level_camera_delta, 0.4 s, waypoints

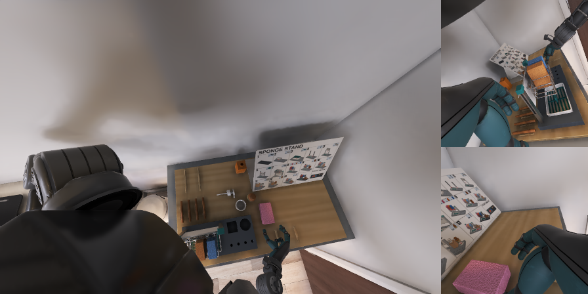R 257 819 -95, -11 71 69, 99 0 15, 67, tips 15 6 124, 24 88 125, 6 88 126, -10 41 66. L -300 642 -168, 18 98 11, -82 21 -54, 52, tips 15 -13 125, 23 -81 126, 7 -80 125, -10 -40 66. Base. Camera 888, 0 92 39, 100 0 0

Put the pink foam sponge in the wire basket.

R493521524500504500499t500500500m500500500r500500500 L500500500500500500501m500501500r500500500 B500500500
